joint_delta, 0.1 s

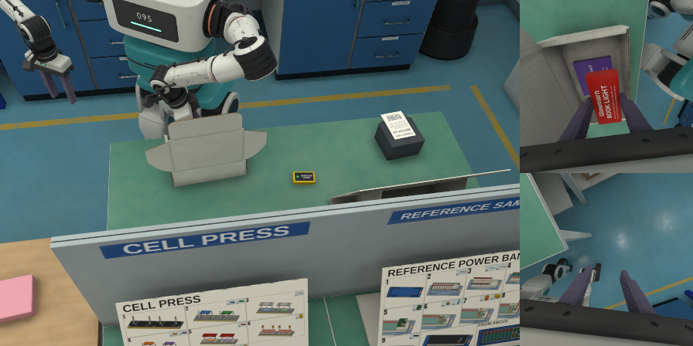R joints 112 66 -112 137 95 -82 69, 313 -247 152, 0 0 -100, 0 -100 0, 58. L joints 118 34 -128 134 106 -76 32, 252 215 123, -20 29 -94, -82 -57 0, 54. Torso joints 397. Base. Camera 1117 726 1272, -56 -20 -81, -38 92 3

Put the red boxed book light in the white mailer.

R500500500500500500500500 L488500499496489501502490 B500500500
